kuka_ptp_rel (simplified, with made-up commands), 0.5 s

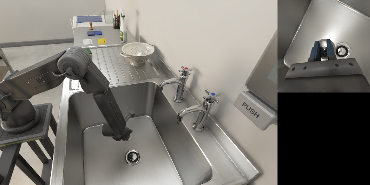R joints 21 57 106 97 34 28, 424 -45 127, 48 41 -78, 64 -77 -1, 19. Camera 318 -528 803, 25 73 -64, 96 -29 4

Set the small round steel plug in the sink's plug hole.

PTP_REL {A1 3.10, A2 3.13, A3 1.17, A4 5.11, A5 0.98, A6 -8.27}
GRIP(0.4)
